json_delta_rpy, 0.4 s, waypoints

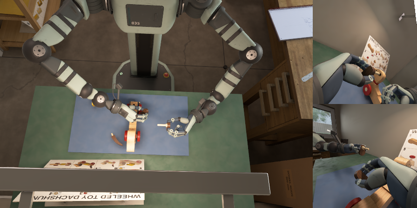R 465 8 100, -25 75 -61, 83 49 26, 21, tips 13 22 105, 20 55 105, 5 56 105, -8 35 47. L 537 117 152, -3 -100 1, -100 3 -1, 21, tips 13 -21 104, 19 -54 105, 5 -56 105, -8 -36 46. Base. Camera 752 6 1065, -32 6 -95, -1 100 6

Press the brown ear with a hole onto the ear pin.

{"right": {"position": {"x": 29.3, "y": -77.9, "z": 27.1}, "rotation": {"roll": 16.0, "pitch": 14.6, "yaw": -11.8}, "grip": 0.07, "thumb": {"thumb_x": 0.6, "thumb_y": 14.1, "thumb_z": -3.8}, "index": {"index_x": -0.8, "index_y": -6.8, "index_z": -1.9}, "middle": {"middle_x": -0.8, "middle_y": -8.5, "middle_z": -2.9}, "ring": {"ring_x": 0.0, "ring_y": 0.0, "ring_z": -0.1}}, "left": {"position": {"x": 31.0, "y": -63.7, "z": -20.4}, "rotation": {"roll": 0.0, "pitch": 0.1, "yaw": 0.5}, "grip": 0.08, "thumb": {"thumb_x": 1.1, "thumb_y": -14.7, "thumb_z": -3.5}, "index": {"index_x": -0.9, "index_y": 7.9, "index_z": -2.5}, "middle": {"middle_x": -0.5, "middle_y": 7.1, "middle_z": -1.9}, "ring": {"ring_x": 0.0, "ring_y": 0.0, "ring_z": -0.1}}, "base": {"forward": 0.1, "left": -0.1, "turn_left": 0.0}}
